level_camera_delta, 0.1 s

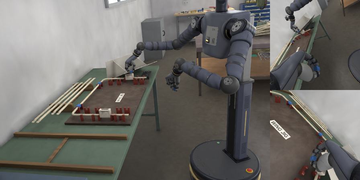R -101 609 1949, 0 100 0, -100 0 0, 11, tips 15 32 124, 23 58 125, 7 59 125, -10 43 56, -22 42 51. L 196 610 1469, 0 100 0, 39 0 -92, 12, tips 15 -32 124, 23 -59 125, 6 -58 125, -10 -42 57, -22 -41 51. Base. Camera 1562, -4 37 93, 99 11 0

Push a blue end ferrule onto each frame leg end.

R501499500500500500489t501512497i499494498m499495497r500499500l500500500 L500500500500500500488t500493498i499504499m501503498r500500500l501500500 B517499439
